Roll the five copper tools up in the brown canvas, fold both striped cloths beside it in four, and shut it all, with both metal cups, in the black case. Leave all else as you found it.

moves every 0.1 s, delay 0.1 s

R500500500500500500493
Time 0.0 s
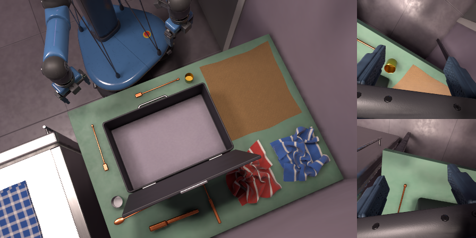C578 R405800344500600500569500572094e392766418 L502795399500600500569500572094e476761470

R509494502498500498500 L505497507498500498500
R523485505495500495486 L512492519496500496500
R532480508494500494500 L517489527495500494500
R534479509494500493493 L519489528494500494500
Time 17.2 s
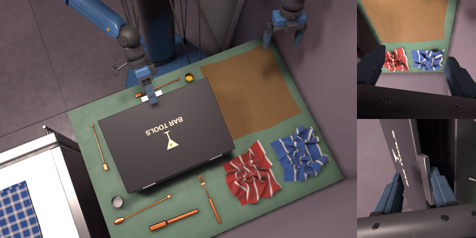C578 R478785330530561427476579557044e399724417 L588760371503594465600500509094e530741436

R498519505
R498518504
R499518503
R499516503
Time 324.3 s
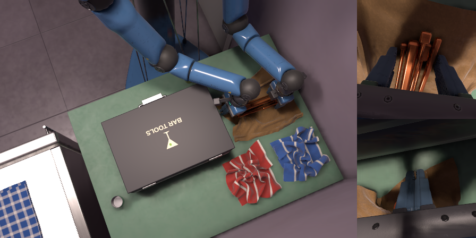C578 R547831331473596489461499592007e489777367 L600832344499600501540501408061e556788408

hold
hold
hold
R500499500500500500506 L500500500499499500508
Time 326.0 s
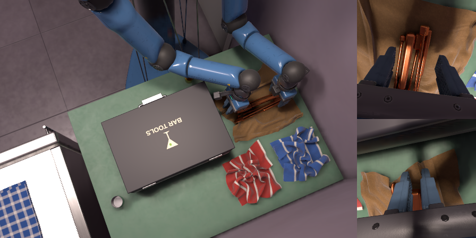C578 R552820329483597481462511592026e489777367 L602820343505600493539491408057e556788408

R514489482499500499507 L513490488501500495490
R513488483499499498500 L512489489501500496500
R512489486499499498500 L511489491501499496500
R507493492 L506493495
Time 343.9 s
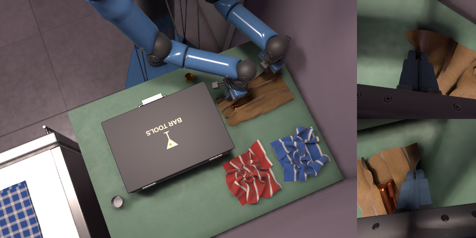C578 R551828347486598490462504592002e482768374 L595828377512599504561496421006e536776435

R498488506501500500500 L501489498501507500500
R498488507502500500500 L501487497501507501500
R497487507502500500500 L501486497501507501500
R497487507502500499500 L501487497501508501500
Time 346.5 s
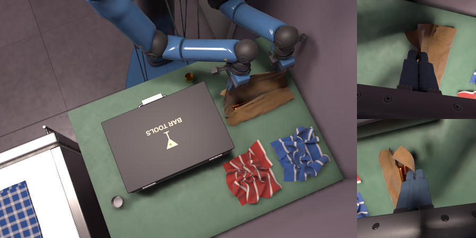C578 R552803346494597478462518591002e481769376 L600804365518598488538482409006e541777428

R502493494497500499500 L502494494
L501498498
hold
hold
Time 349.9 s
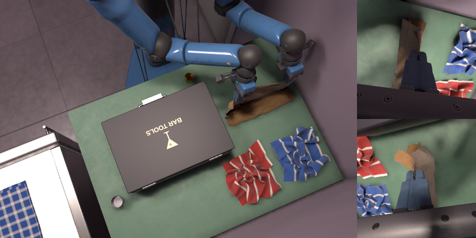C578 R557799333498595468463529588002e485766373 L606797351522595478537471412002e548777420

R506504486 L506504484
R506504486500500500500 L506504485501500500500
R505504486 L506504486
R505504486 L506504486
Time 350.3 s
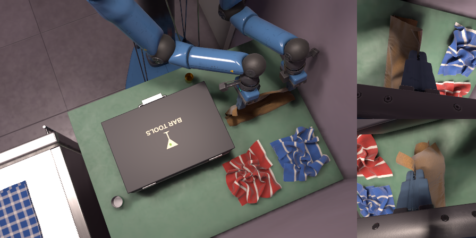C578 R560801327498595469463528589002e488764370 L608799345522595479537472411002e552776415

R506504486501500500500 L506504485500500500500
R505506488 L506507486
R505509489 L505510488
R505511489500500500500 L504511489500500500500
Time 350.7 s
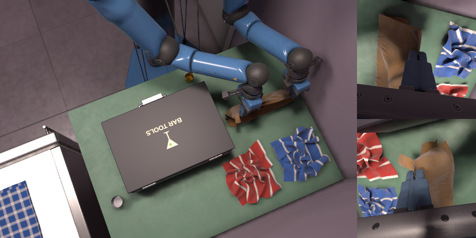C578 R562804321497595470463527589002e491762367 L611802338522596480537473411002e555775410

R504511490 L505511489501500500500
R504511490500500500500 L505511489
R504511489 L504511489
R504511489 L504511489
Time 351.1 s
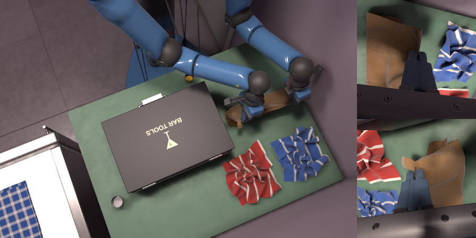C578 R564809316497595470463527589002e493760364 L613808333521596481537474411002e557774407

R504511490501500500500 L504512490
R504512492 L504513492500500500500
R502513495 L502515494
R502514496 L501516495
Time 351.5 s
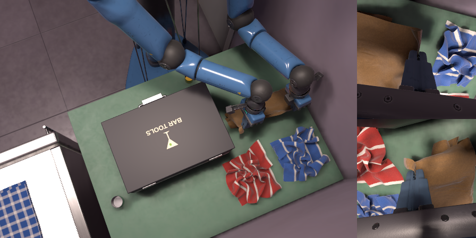C578 R566815312497596471463525589002e495758362 L615814329521596481537474411002e558774405

R502515496 L502516496
R501515495 L502516496
R501514496 L501515497
R501508498 L501509498
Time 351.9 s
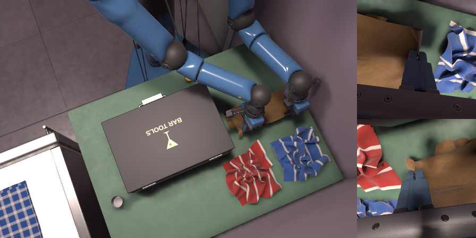C578 R567821310497596471463526589002e497756360 L616821327521596481537474411002e558773404

hold
R500499500
hold
hold
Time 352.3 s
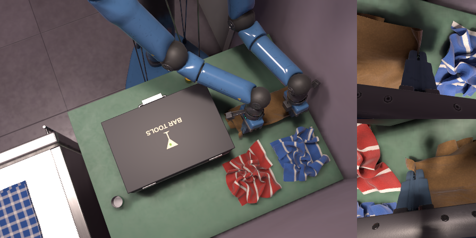C578 R567823310497596471463526589002e497756360 L616823327521596481537474411002e559773404

hold
R500504500 L499504500501500500500
R499508501 L499509501501500501500
R499510501501500500500 L500510501501500501500
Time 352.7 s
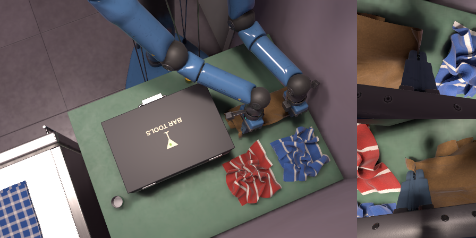C578 R567824310497596471463526589002e497756360 L616825327521596482538475411002e559773404

R499510502 L500510502
R499511504502500501500 L498512503501500500500
R498513506 L497513505502500501500
R498508504 L499507504
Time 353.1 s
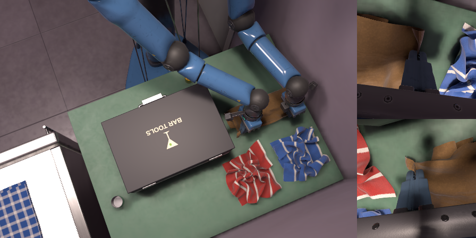C578 R566830311496596474463523590002e498755360 L615830328520597484538477410002e559773404

L500502502
hold
hold
hold
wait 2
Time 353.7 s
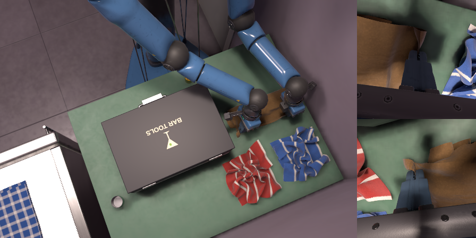C578 R566830312496596474463523590002e498755360 L615830329520597484538478410002e558774404

hold
R500500500501500500510 L500499500500500500510
R500499500501500500506 L500499499500500500506
hold
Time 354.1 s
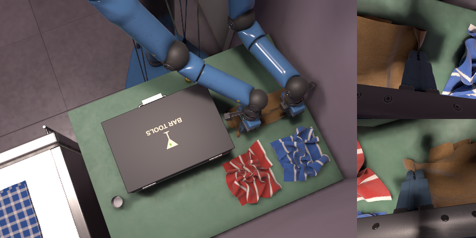C578 R566830312496597474463522590002e498755360 L615830329519597484538478410002e559773404

hold
hold
hold
R500500500499500500508 L500500500500500500508
L500499500
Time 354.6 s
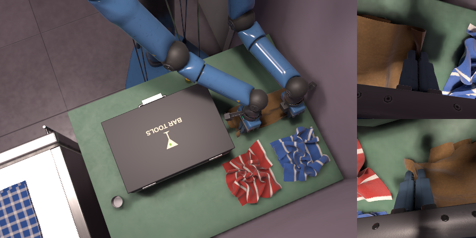C578 R566830312496597474463522590006e498755360 L615830329519597484538478410006e559773404

R500499500 L500499500
hold
hold
hold
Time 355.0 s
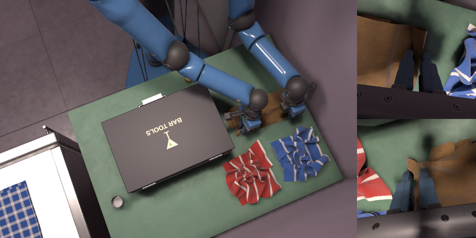C578 R566830312496596474463523590014e498755360 L615830328519597484538478410014e559773404

R501500497 L501499497
R503499491499500500500 L503499492499500499500
R505498488498500499500 L505499488498500499500
R506498487498500499500 L506499487498500499500
R504494490498500499500 L504494490498500499500
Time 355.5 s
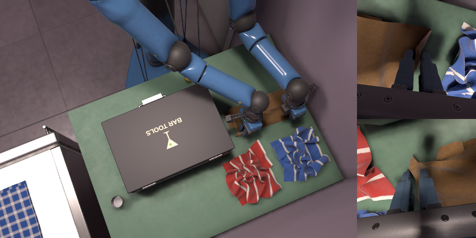C578 R568830308496596472463525590014e501752357 L617830325520596482538476411014e560772401

R502485495498500499500 L502486496498500499500
R500481500498500499500 L500480499497500499500
R500480501498500499500 L500479500497500499500
R498479503498500499500 L498478504498500499500
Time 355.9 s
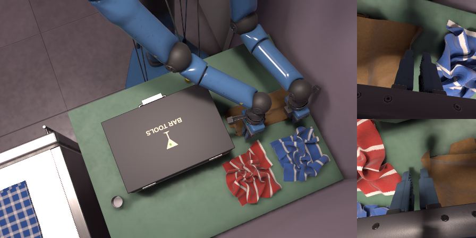C578 R569823306498595469464528589014e499754358 L618824322522595479537472412014e560773401

R496477508498500500500 L496476509498500499500
R495475512498500500500 L495475512
R495474513498500499500 L494474514498500499500
R494474513498500499500 L494474514498500499500
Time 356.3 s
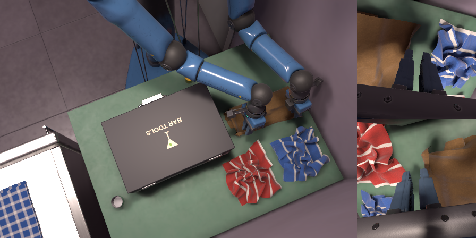C578 R567813309499594466464531588014e494759363 L616813326523594476537469412014e557774406

R494474514497500499500 L494474514498500500500
R496480510 L495480510499500500500
R498491504 L498491505
L500499501500500500500
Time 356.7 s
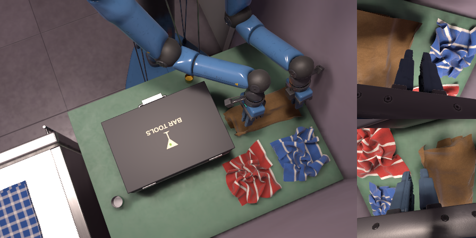C578 R565803314501593463464535587014e492761366 L614803332524593473536466413014e556775409

hold
hold
hold
R500497501 L500497500
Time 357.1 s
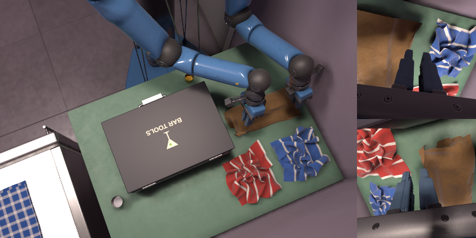C578 R565803314500593463464534587014e492761365 L614803332524593473536466413014e556775409

R500492501e500492500 L500492500e500492500
R500485500e500483500 L500485500e500483500
R500480500e500479500 L500479500e500479500
R499475500e501479500 L500475500e501479499
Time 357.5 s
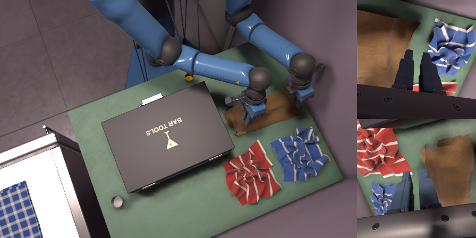C578 R565798314500593463464534587014e492755365 L614798332524593473536466413014e556769409

R499473500e501479500 L500473500e501479498
R500477500e501479500 L500477500e500479500
R500481500e500479500 L500480500e500480500
R500481500e500480500 L500481500e500480500
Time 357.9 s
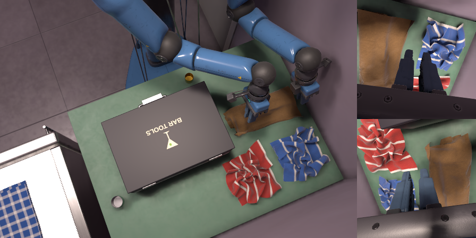C578 R565787314500593463464534587014e492746365 L614787332524593473536466413014e556759408

R500480500e500480500 L500481500e500480500
R500479501e500480500 L500480501e500480500
R500479501e500480500 L499479501e500480500
R500481500e500480500 L499480500e500480500
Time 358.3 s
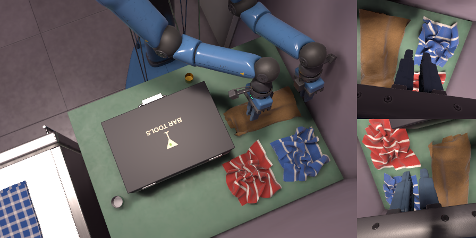C578 R565778314500593463464534587014e492737365 L614779332524593473536466413014e556751408

R500481500e500480500 L500481500e500480500
R500482500e500480500 L500482500e499480501
R500487500e499481500 L500486500e499481502
R499494500e499489500 L500493500e499489501
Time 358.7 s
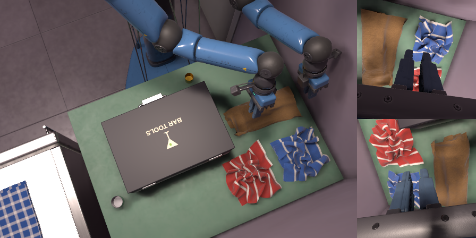C578 R565770314500593463464534587014e492728365 L614770332524593473536466413014e556742409

hold
hold
hold
hold
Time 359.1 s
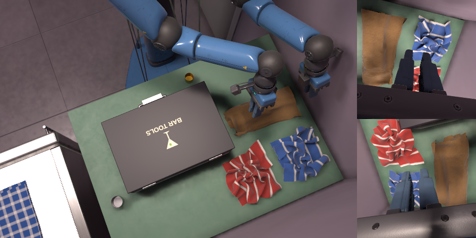C578 R565770314500593463464534587014e492728365 L614770332524593473536466413014e556741409

R482501506498499498504
R463504512495499496508
R455506515495499496500
R455506514495499496512
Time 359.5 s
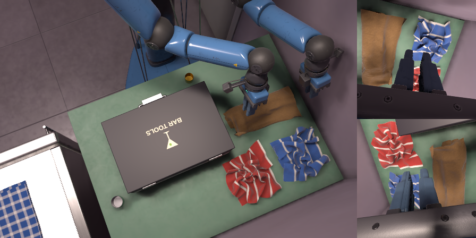C578 R555771317504591459465539585022e477736372 L614770332524593474537466413014e556741409

R456506514495499495500
R457506513495498496504
R458506513494498496500
R458507513494499496504
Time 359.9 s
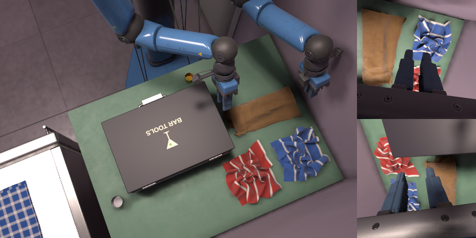C578 R536773324512587453466548581031e454742381 L614769332524593473536466413014e556741409

R457506513495499496500
R457506513495499495505
R457506514495499495500
R457506514495499496504
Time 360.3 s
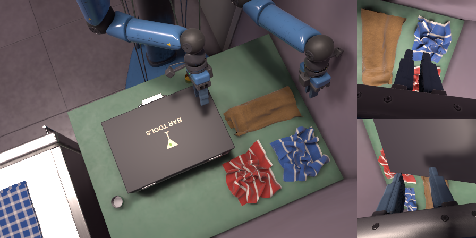C578 R517776330519582446468557576040e429741391 L614770332524593473536466413014e556741409

R457506513495499496500
R459507513495499496500
R465511511495499497500
R470516507494500497500
